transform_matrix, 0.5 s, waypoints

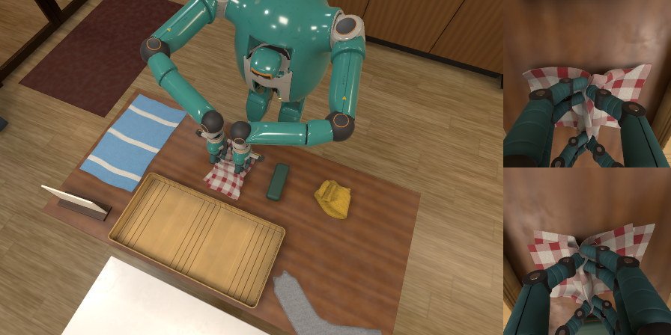R 468 -48 862, 0 0 -100, -100 3 0, 0, tips 0 -12 144, 12 0 144, -12 0 145. L 469 53 859, 2 1 -100, 100 -2 2, 0, tips 0 6 144, 12 -7 146, -12 -9 146. Base. Camera 913 292 1878, -40 -18 -90, -42 91 0
right matrix: -0.026 -1.000 -0.005 0.468 -1.000 0.026 0.000 -0.048 0.000 0.005 -1.000 0.862; gripper: 0.000; thumb: 0.000 -0.012 0.144; index: 0.012 0.000 0.144; middle: -0.012 0.000 0.145
left matrix: 0.024 1.000 0.017 0.469 1.000 -0.024 0.014 0.053 0.014 0.017 -1.000 0.859; gripper: 0.000; thumb: 0.000 0.006 0.144; index: 0.012 -0.007 0.146; middle: -0.012 -0.009 0.146
base: 0.000 0.000 0.000

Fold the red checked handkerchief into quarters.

right matrix: -0.025 -0.996 0.089 0.531 -1.000 0.025 0.001 -0.049 -0.003 -0.089 -0.996 0.924; thumb: 0.000 0.013 0.130; index: 0.012 -0.016 0.135; middle: -0.012 -0.019 0.134
left matrix: 0.015 0.994 0.110 0.531 1.000 -0.016 0.013 0.050 0.015 0.110 -0.994 0.923; thumb: 0.000 -0.018 0.129; index: 0.012 0.014 0.135; middle: -0.012 0.011 0.136
